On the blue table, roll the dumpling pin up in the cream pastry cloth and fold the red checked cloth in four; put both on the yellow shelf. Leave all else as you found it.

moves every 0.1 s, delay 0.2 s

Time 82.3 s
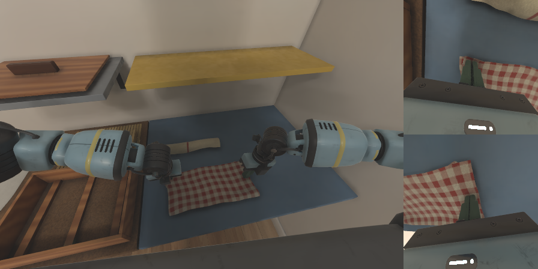C547 R546636316479598497596521518000e621556283 L468637315496597523598500518003e402552287 E494547

R476486505493499495540 L525487482505500501540
R469489507490499493540e460494529 L534488477506500501540
R464490508489499492528e451494531 L537490474506500502500
R463489508489499492500 L539490473506500502500
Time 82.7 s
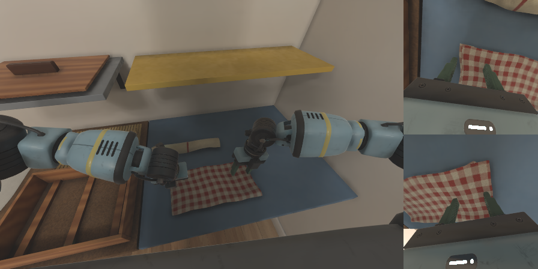C547 R541631317484598490597518517058e614554288 L474632310495596527598500518061e405551289 E494547

R464491506490499492500 L539492474506500501500e545504511
R465493506491499492500 L539493476506500501500e547503509
R467498505491498493500 L538498481505500501500e547506506
R470503504492499494500 L537503487505500501500e545509502
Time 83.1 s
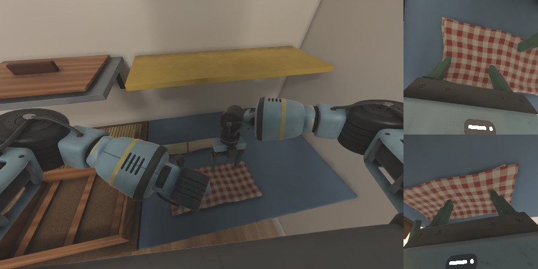C547 R523626321497596472598508516086e593553301 L493627298493592537598500518087e423552294 E494547

R473505503493499495500 L535505490504500501500e542510499
R476506503494499496500 L532506492504500501500e537509497
R482506501496500497500 L525506494e528508497
R489503501498500498500 L516504496502501500500
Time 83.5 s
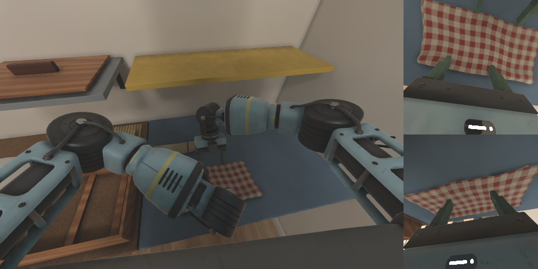C547 R510627323505592460598502518086e572555305 L508628292491590544598500519087e443555295 E494547

R495502500 L508502498
R498501500
R499501500500500500500
hold
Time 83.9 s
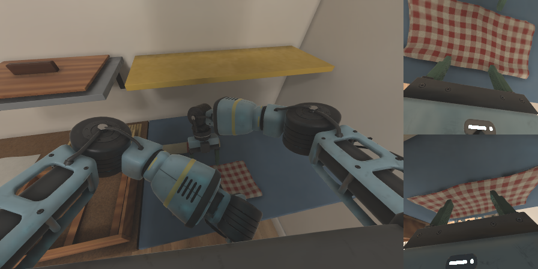C547 R506628323508590457598500518086e563558305 L515629290491588546598500518087e452558294 E494547

R500500500
R501501500 L500501500
R503506502 L502506502
R505512502 L504512504
R505516502 L505516504
